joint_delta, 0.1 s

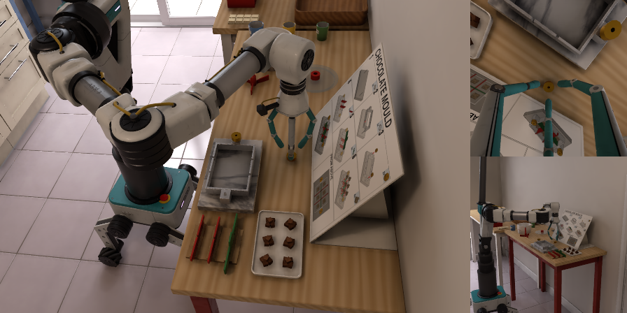R joints 96 39 -88 106 90 -92 -33, 603 -141 43, 0 -1 -100, -17 99 -1, 44, tips 0 -28 199, 25 15 199, -24 14 199. Torso joints 276. Base. Camera 723 -892 847, -24 63 -74, 96 26 -8

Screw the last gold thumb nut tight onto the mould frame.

R498501499502495503495499t500501500i500500500m500500500 B500500500
